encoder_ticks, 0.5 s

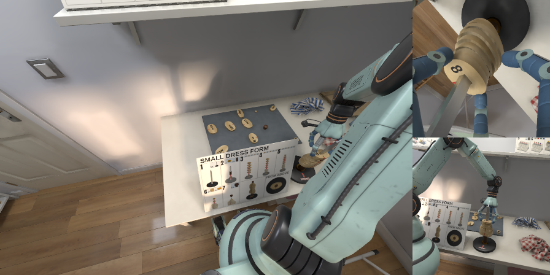R joints 49 26 103 -9 61 24, 228 -365 184, -33 3 -94, 35 -93 -15, 67, tips 0 -45 147, 31 18 146, -39 22 147. Torso joints 285. Base. Camera 42 194 725, 55 -13 -82, -22 -97 0
2611,2346,3218,1947,2736,2316,67,0,-45,147,31,18,146,-39,22,147,285,0,0,2048

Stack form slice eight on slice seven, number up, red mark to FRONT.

2612,2346,3220,1947,2733,2316,88,0,-52,147,44,25,147,-45,26,147,285,0,0,2048
